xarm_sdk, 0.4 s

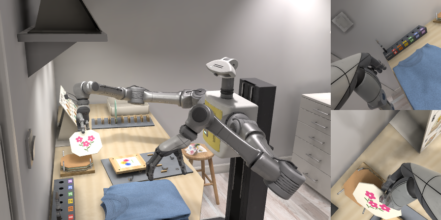R 755 -183 151, -9 85 -52, 9 -51 -85, 0, tips 17 42 134, 25 58 135, 7 56 135, -11 46 60. L 490 464 229, 0 0 -100, -100 0 0, 104, tips 9 10 133, 25 -112 135, 7 -113 135, -11 -113 131. Base. Camera 777 1434 772, -26 -92 -30, -96 26 2
right.set_servo_cartesian([755.3, -183.0, 151.2, -121.3, -1.8, 7.1])
right.set_gripper_position(0)
right.move_thumb(17.2, 42.5, 133.9)
right.move_index(25.5, 58.1, 135.1)
right.move_middle(7.1, 56.5, 135.4)
right.move_ring(-11.2, 46.3, 60.0)
left.set_servo_cartesian([489.8, 464.3, 229.3, 179.9, 0.0, -90.0])
left.set_gripper_position(850)
left.move_thumb(8.8, 9.9, 133.1)
left.move_index(24.9, -112.5, 134.8)
left.move_middle(6.5, -112.6, 135.3)
left.move_ring(-11.4, -113.2, 131.3)
base.move(0.0, 0.0, 0.0)

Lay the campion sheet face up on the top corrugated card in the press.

right.set_servo_cartesian([796.8, -147.7, 140.3, -118.1, 0.0, 2.0])
right.set_gripper_position(2)
right.move_thumb(15.2, 53.5, 129.9)
right.move_index(24.6, 53.2, 133.4)
right.move_middle(6.1, 51.2, 132.4)
right.move_ring(-11.1, 46.1, 59.8)
left.set_servo_cartesian([490.0, 464.9, 228.9, 179.9, -0.1, -90.0])
